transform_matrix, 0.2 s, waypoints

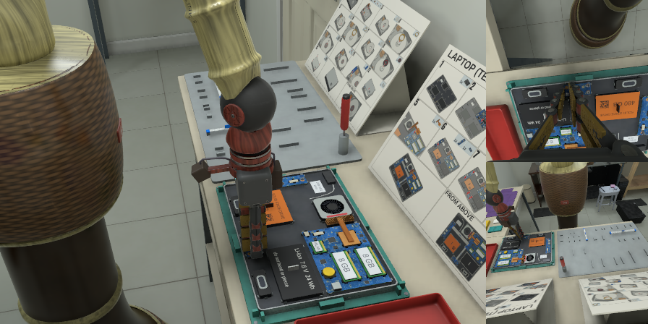R 448 -309 890, 0 0 -100, -2 100 0, 11. Camera 384 -1005 1539, 6 82 -56, 99 -10 -5
matrix: -1.000 -0.023 0.004 0.448 -0.023 1.000 0.002 -0.309 -0.004 0.002 -1.000 0.890; gripper: 0.011

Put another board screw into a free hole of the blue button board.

matrix: -1.000 -0.028 0.003 0.448 -0.028 1.000 0.004 -0.308 -0.003 0.003 -1.000 0.899; gripper: 0.015
